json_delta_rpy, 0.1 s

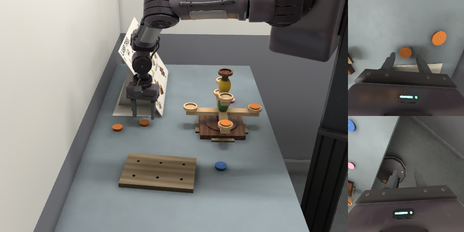R 215 -429 172, 0 0 -100, -42 -91 0, 43. L 531 184 42, 0 0 -100, 94 34 0, 58. Base. Camera -190 1173 764, 44 -74 -51, -86 -52 1

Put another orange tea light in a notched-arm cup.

{"left": {"position": {"x": -1.1, "y": 0.0, "z": -6.0}}}
